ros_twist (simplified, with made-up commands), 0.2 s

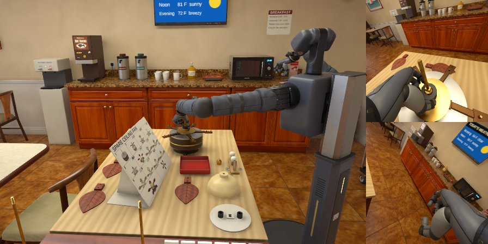R 519 -370 1174, 17 0 -98, 98 0 17, 16, tips 18 25 107, 17 69 108, 7 44 74, -10 40 66, -22 39 60. L 608 359 912, 4 -45 -89, -100 -10 0, 25, tips 16 -19 124, 15 -72 125, 7 -45 63, -10 -41 57, -22 -41 52. Base. Camera -646 1157 1437, 81 -50 -32, -53 -85 -1

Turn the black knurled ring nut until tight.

right_twist: {linear: {x: 0.000, y: 0.000, z: 0.000}, angular: {x: 0.00, y: 0.00, z: 0.00}}
right_gripper: {position: 0.016}
right_thumb: {thumb_x: 0.000, thumb_y: 0.000, thumb_z: 0.000}
right_index: {index_x: 0.000, index_y: 0.000, index_z: 0.000}
right_middle: {middle_x: 0.000, middle_y: 0.000, middle_z: 0.000}
right_ring: {ring_x: 0.000, ring_y: 0.000, ring_z: 0.000}
right_little: {little_x: 0.000, little_y: 0.000, little_z: 0.000}
left_twist: {linear: {x: 0.007, y: -0.001, z: 0.003}, angular: {x: 0.02, y: 0.00, z: -1.03}}
left_gripper: {position: 0.010}
left_thumb: {thumb_x: 0.000, thumb_y: 0.000, thumb_z: 0.000}
left_index: {index_x: 0.000, index_y: 0.000, index_z: 0.000}
left_middle: {middle_x: 0.000, middle_y: 0.000, middle_z: 0.000}
left_ring: {ring_x: 0.000, ring_y: 0.000, ring_z: 0.000}
left_little: {little_x: -0.003, little_y: -0.007, little_z: -0.006}
cmd_vel: {linear: {x: 0.000, y: 0.000}, angular: {z: 0.00}}
